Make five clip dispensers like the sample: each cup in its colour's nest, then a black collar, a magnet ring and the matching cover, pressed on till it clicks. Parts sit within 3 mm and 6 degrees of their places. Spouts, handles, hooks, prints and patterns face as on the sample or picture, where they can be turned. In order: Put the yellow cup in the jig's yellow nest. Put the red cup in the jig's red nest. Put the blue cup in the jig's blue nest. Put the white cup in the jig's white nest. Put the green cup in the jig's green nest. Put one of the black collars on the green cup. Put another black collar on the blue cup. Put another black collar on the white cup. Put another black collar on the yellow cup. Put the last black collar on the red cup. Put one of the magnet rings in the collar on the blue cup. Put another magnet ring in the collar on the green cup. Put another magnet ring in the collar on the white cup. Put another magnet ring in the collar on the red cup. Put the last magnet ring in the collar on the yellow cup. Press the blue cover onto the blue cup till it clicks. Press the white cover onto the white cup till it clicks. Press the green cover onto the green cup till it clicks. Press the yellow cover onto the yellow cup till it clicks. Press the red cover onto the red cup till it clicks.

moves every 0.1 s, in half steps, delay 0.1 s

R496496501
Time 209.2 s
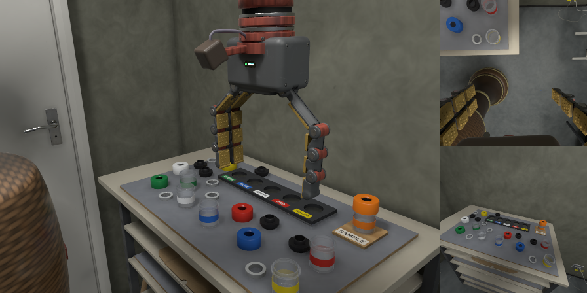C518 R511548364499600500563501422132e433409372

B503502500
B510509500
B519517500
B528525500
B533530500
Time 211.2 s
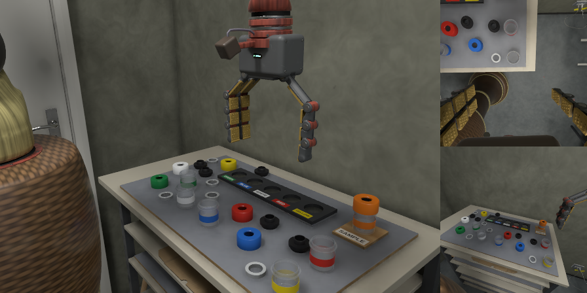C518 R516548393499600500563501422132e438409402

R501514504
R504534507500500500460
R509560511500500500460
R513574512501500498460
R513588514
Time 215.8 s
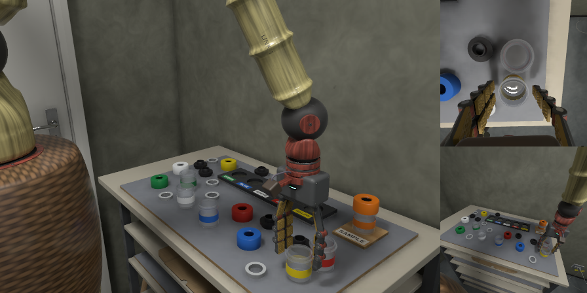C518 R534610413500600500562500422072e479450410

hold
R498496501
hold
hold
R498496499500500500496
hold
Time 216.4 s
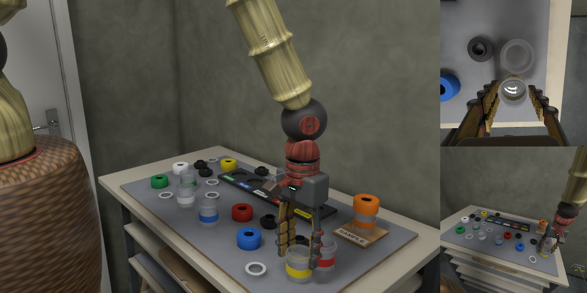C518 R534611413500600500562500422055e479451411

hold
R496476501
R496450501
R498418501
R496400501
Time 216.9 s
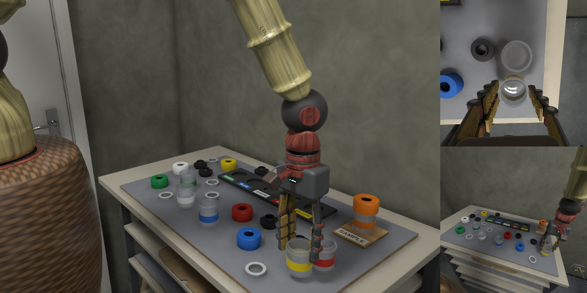C518 R534605413500600500562500422055e477447410

R500386506
R503392520
R517434555
R530484590
R537518609
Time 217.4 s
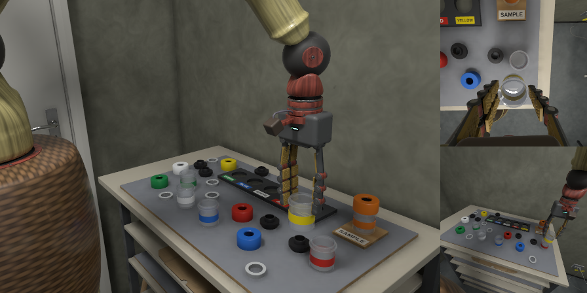C518 R536583420500600500562500422055e467433413

R541526612
R536528608
R534526606
R534524606
R534524607
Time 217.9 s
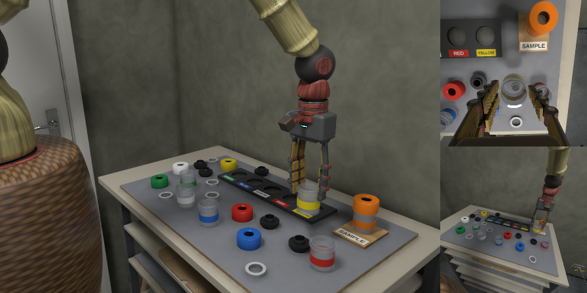C518 R546590447499600499562500422055e475443428

R536526608
R537526604
R532528592
R525526578
R514524552
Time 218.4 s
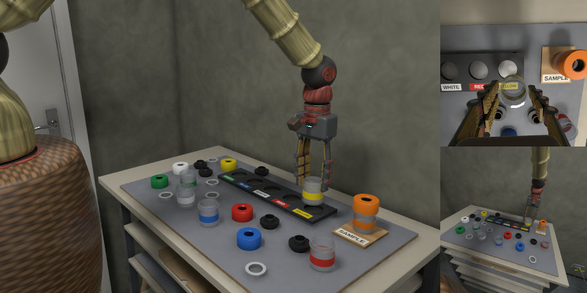C518 R555598473499600499562500422055e480457442

R509520527
R501514511
R499508502
hold
hold
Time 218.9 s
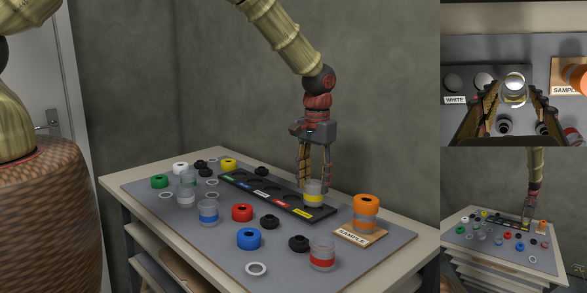C518 R557603479500600500562500422055e482464447

hold
R499506498
R499516496
R497522495
R498520499500500500517
R496514499
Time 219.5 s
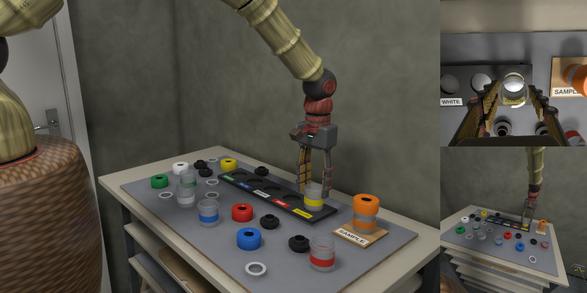C518 R557606478500600500562500422055e483467447

R498506501
hold
hold
R496496499
hold
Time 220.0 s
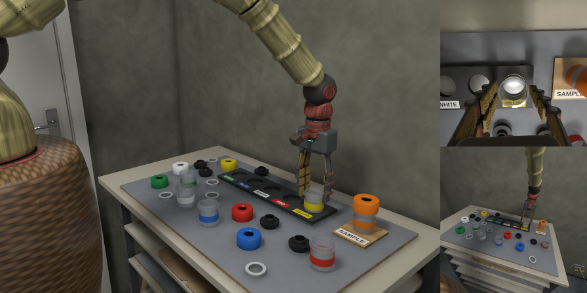C518 R557609478500600500562500422065e484469447

hold
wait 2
R498476499
R496452499
R495422488
R490412470
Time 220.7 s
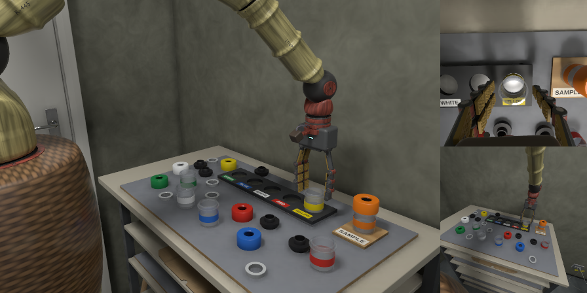C518 R557605478500600500562500422072e483466447

R487430438
R481464407
R478496388
R479508386
R479514386
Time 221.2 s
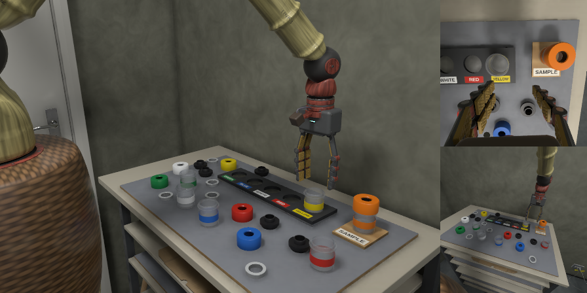C518 R554592461500600500562500422072e479452436

R476512387
R476512389
R477512391
R480516405
R484518425
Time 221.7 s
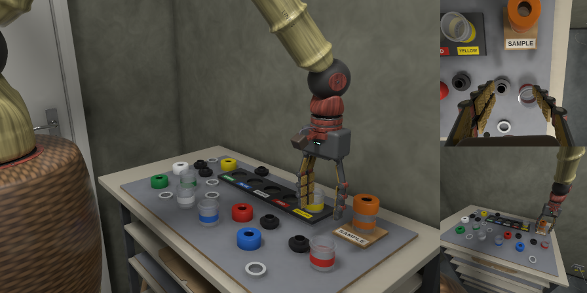C518 R550596433500600501562501422072e479449421

R488522455
R494518477
R496510493
hold
hold
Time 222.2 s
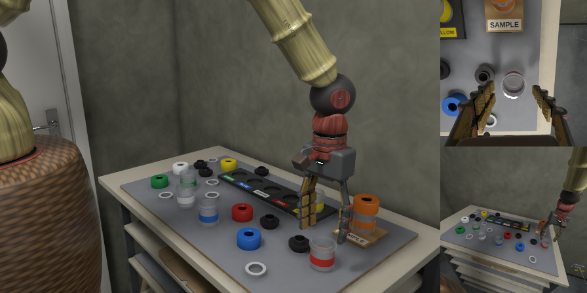C518 R548602421500600500562501422072e481451415

hold
hold
R498514499
R498532499
R498540501
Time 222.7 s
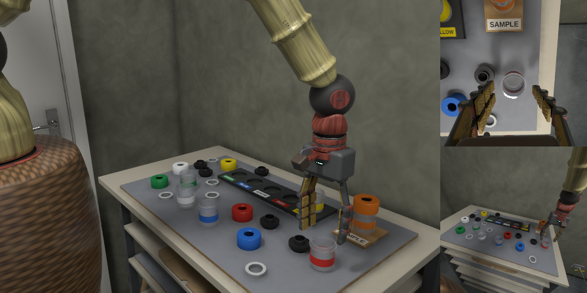C518 R548602421500600500562500422072e481451415

R499530502500500500480
R498518501
R496510499
hold
hold
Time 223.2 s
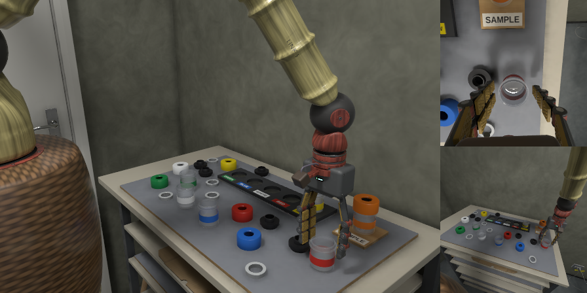C518 R548610421499600500562500422072e484457415

hold
hold
hold
hold
R496496501501500498496
hold
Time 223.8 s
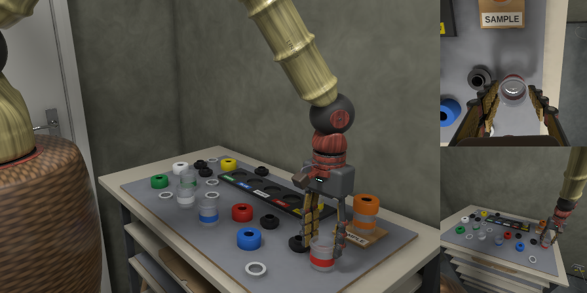C518 R548610421499600500562500422056e484457415

hold
hold
R499478504500496500500
R499456512500492500500
R498436537500486500500
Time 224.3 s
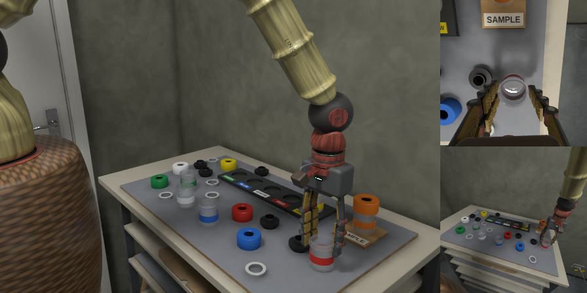C518 R548608422500600500564500423056e483456415

R492434562500484500500
R494444588500484500500
R495458603500484500500
R496470609499484502500
R496472609500484500500
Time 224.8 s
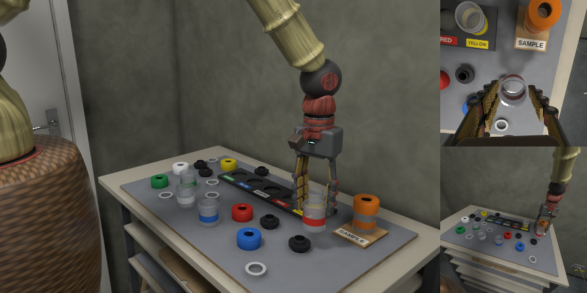C518 R547596441500600500574500432056e478448424

R494470609502484501500
R492468608502482501500
R494468609502482501500
R494470609500484500500
R496472609501484498500
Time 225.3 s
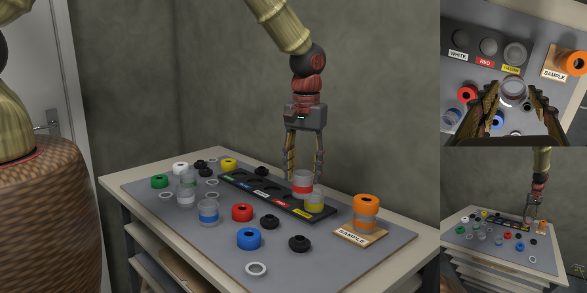C518 R546589468499600500583500444056e474447439

R496476609502484499500
R495504598502484501500
R495534584502484501500
R496562551500484500500
R498568522502482499500
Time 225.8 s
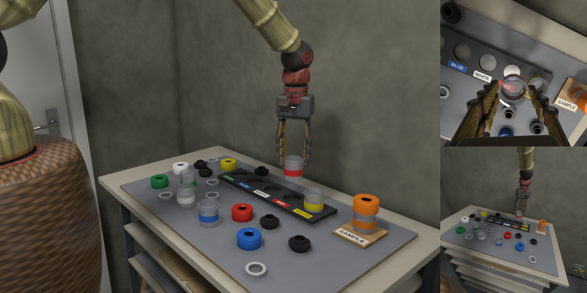C518 R545591493499600499590500456056e473453452

R498558499502482499500
R500538494502484499500
R497520495500486500500
R499508498500490500500
hold
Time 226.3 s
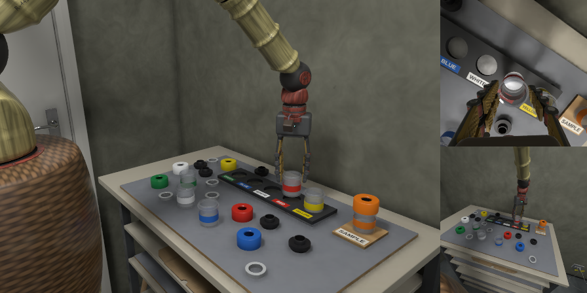C518 R545602494499600500595501469056e476462455

R498498499501498498500
hold
hold
R499496498
hold
hold
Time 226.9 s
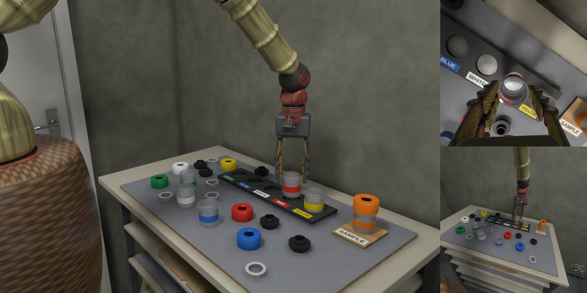C518 R545603494500600500596500471056e476462456

R499496496
hold
hold
hold
R498506499
R496516499
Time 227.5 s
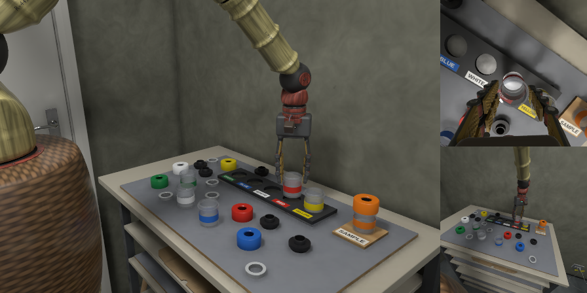C518 R545603494500600500596500471056e476462455

R496522499
R498520499500500500516
R498512499
R499506498
R499500498
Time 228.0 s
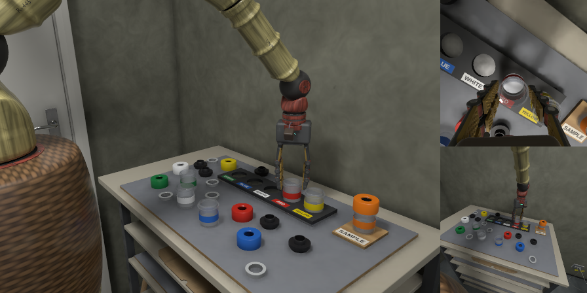C518 R545608494500600500596500471056e478466456

hold
hold
hold
hold
hold
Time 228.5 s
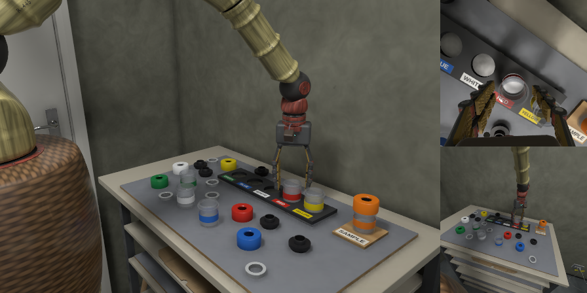C518 R545609494500600500596500471072e478466456

hold
hold
R496496499
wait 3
R498476499
R496454499
R488426497
R472416488
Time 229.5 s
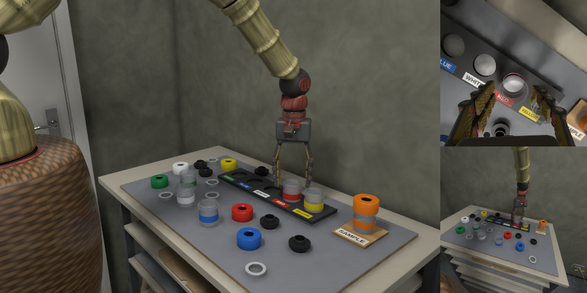C518 R545605494500600500596500471072e477463456

R446428478
R420456469
R401488461
R399504461
R397512460
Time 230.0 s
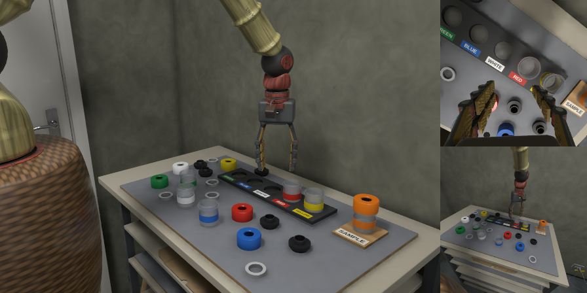C518 R531591488501600500596499471072e466445451

R397512460
R398510458
R398512458
R400512459
R401514461
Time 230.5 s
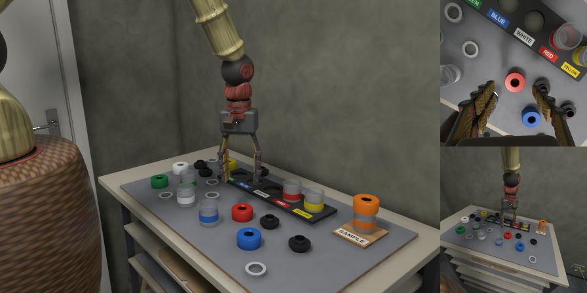C518 R505595477501600500596499471072e456436448

R414516465
R431520472
R457520482
R478518490
R493510496
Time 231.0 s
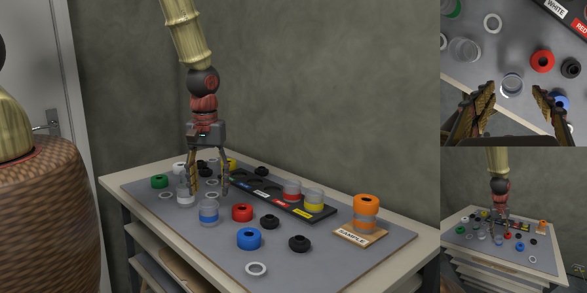C518 R486600470501600500596499471072e451434447

hold
hold
hold
hold
R499516496
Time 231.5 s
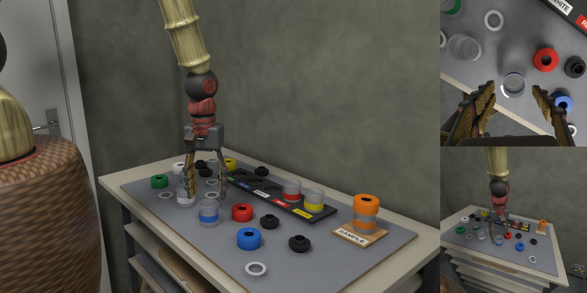C518 R485601469500600500596500471072e451435447

R502532494
R500540494
R502528499500500500480
R499518498
R499510498
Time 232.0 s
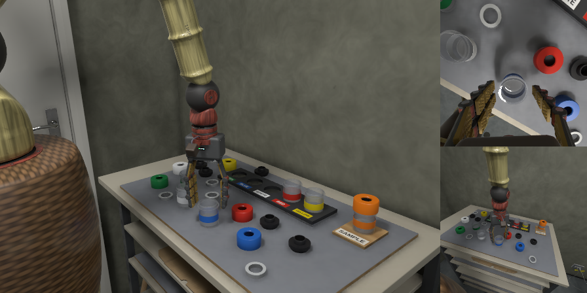C518 R485608469500600499596500471072e455440449

R499504498
hold
hold
hold
hold
